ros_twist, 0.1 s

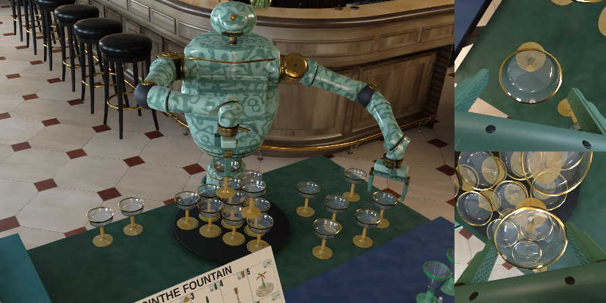R 487 -31 285, 0 0 -100, 100 3 0, 89. L 420 564 136, -3 1 -100, -50 -86 0, 110. Base. Camera 1974 -117 1136, -88 5 -47, 4 100 3

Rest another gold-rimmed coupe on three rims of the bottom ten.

right_twist: {linear: {x: -0.004, y: -0.004, z: -0.010}, angular: {x: 0.00, y: 0.00, z: 0.00}}
right_gripper: {position: 0.084}
left_twist: {linear: {x: 0.000, y: 0.000, z: 0.000}, angular: {x: 0.00, y: 0.00, z: 0.00}}
left_gripper: {position: 0.110}
cmd_vel: {linear: {x: 0.000, y: 0.000}, angular: {z: 0.00}}
